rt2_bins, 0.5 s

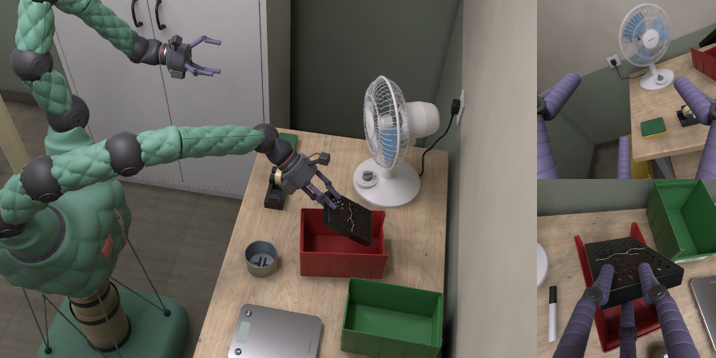R 804 75 230, 76 -20 -62, 18 -85 49, 32. L 411 428 350, 100 2 -7, 3 -100 9, 102. Camera 887 -925 1468, -16 64 -75, 98 22 -2

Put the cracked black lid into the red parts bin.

0 144 130 64 128 128 128 197 128 128 128 128 128 128 0
